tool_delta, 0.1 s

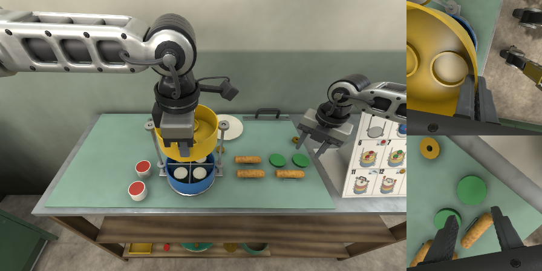R 324 424 349, 0 100 1, 77 0 -64, 45. L -39 293 241, 0 100 1, 0 1 -100, 3. Base. Head 0 46. Camera 519, 0 72 69, 100 0 0

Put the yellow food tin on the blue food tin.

R500500500 L500500502501500500497 B500500500
